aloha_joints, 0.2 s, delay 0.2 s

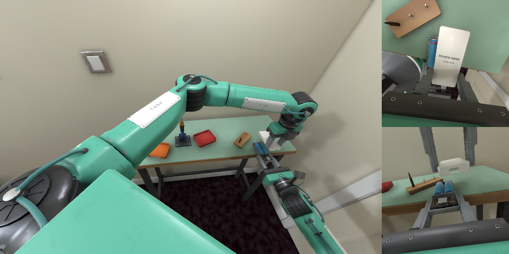R joints 16 35 -43 108 -8 -10 44, 609 -78 -4, 78 63 -4, 63 -78 0, 47. L joints 91 2 -96 69 -87 85 -75, 636 -88 69, -1 0 -100, 62 -78 -1, 47. Torso joints 550. Head 30 44. Camera 125 40 544, 62 36 -70, 50 -87 0
[1.580, 0.032, -1.671, 1.197, -1.518, 1.487, -1.307, 0.43, 0.286, 0.603, -0.759, 1.889, -0.136, -0.174, 0.765, 0.43, 0.550, 0.522, 0.768]

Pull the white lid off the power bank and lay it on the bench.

[1.519, -0.134, -1.682, 0.765, -1.530, 1.466, -1.609, 0.35, 0.286, 0.603, -0.759, 1.891, -0.136, -0.175, 0.764, 0.34, 0.549, 0.522, 0.768]
